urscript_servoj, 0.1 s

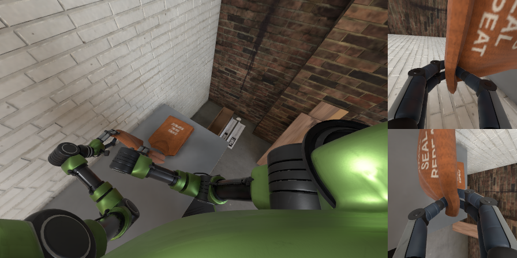R joints -62 17 109 -3 -111 93, 406 164 398, 67 -20 -72, 53 -55 65, 4, tips 0 -10 143, 12 12 146, -12 11 146. L joints 33 6 110 32 -105 -65, 559 312 397, 70 -65 -31, -21 22 -95, 4, tips 0 10 143, 12 -12 146, -12 -10 146. Torso joints 842. Base. Head -15 58. Camera 101 -16 1033, 51 -14 -85, -26 -97 0
servoj([-1.0738, 0.2926, 1.9029, -0.0592, -1.9368, 1.6233]) # right
rq_move(247) # right
set_thumb([0.000, -0.010, 0.143]) # right
set_index([0.012, 0.012, 0.146]) # right
set_middle([-0.012, 0.011, 0.146]) # right
servoj([0.5795, 0.1082, 1.9240, 0.5637, -1.8281, -1.1362]) # left
rq_move(248) # left
set_thumb([0.000, 0.010, 0.143]) # left
set_index([0.012, -0.012, 0.146]) # left
set_middle([-0.012, -0.010, 0.146]) # left
set_torso([0.842])
set_base([0.000, 0.000, 0.0000])
set_head([-0.2603, 1.0133])

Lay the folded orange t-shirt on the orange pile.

servoj([-1.0753, 0.2926, 1.9033, -0.0607, -1.9367, 1.6246]) # right
rq_move(255) # right
set_thumb([0.000, 0.003, 0.138]) # right
set_index([0.012, 0.002, 0.141]) # right
set_middle([-0.012, 0.000, 0.141]) # right
servoj([0.5806, 0.1077, 1.9247, 0.5645, -1.8281, -1.1371]) # left
rq_move(255) # left
set_thumb([0.000, -0.003, 0.137]) # left
set_index([0.012, -0.001, 0.141]) # left
set_middle([-0.012, 0.000, 0.142]) # left
set_base([0.000, 0.000, -0.0145])
